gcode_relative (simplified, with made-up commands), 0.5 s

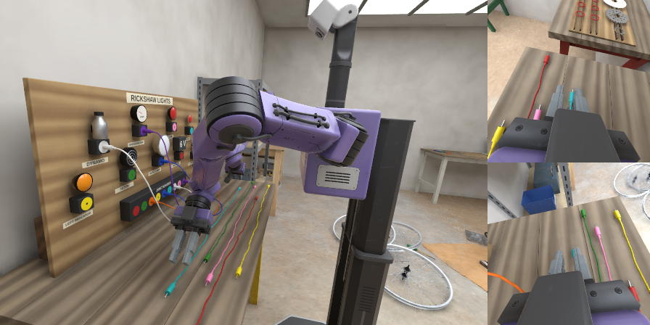R 430 -348 84, 1 -75 -66, -100 0 -2, 22. L 411 368 82, -1 76 -65, 100 1 0, 22. Base. Camera 192 827 435, 17 -96 -22, -98 -19 6

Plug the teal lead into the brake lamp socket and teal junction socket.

T1 G91 G1 X-4.4 Y-10.9 Z-12.5 A-0.5 B0.4 C-0.4 S21.7
T2 G91 G1 X9.4 Y4.7 Z-10.6 A0.0 B0.4 C0.1 S21.7
